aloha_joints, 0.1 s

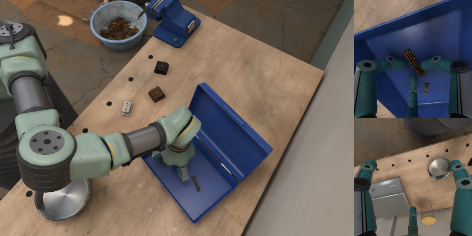R joints 119 5 -73 86 -114 140 127, 381 42 328, 0 0 -100, 0 100 0, 142, tips 0 -82 147, 71 41 147, -71 41 147. L joints 104 11 107 103 58 85 -5, 339 559 12, 5 -5 -100, -65 75 -7, 32, tips 0 24 132, 20 -12 133, -21 -12 132. Torso joints 329. Camera 588 504 824, -44 10 -89, 20 98 1
[1.821, 0.197, 1.874, 1.800, 1.005, 1.479, -0.080, 0.22, 0.000, 0.024, 0.132, 0.020, -0.012, 0.133, -0.021, -0.012, 0.132, 2.083, 0.083, -1.271, 1.508, -1.998, 2.447, 2.220, 1.00, 0.000, -0.082, 0.147, 0.071, 0.041, 0.147, -0.071, 0.041, 0.147, 0.329]

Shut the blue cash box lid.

[1.896, 0.173, 1.821, 1.822, 0.928, 1.493, -0.105, 0.23, 0.000, 0.024, 0.133, 0.021, -0.012, 0.132, -0.021, -0.012, 0.132, 2.083, 0.084, -1.270, 1.509, -1.997, 2.447, 2.221, 1.00, 0.000, -0.082, 0.147, 0.071, 0.041, 0.147, -0.071, 0.041, 0.147, 0.329]
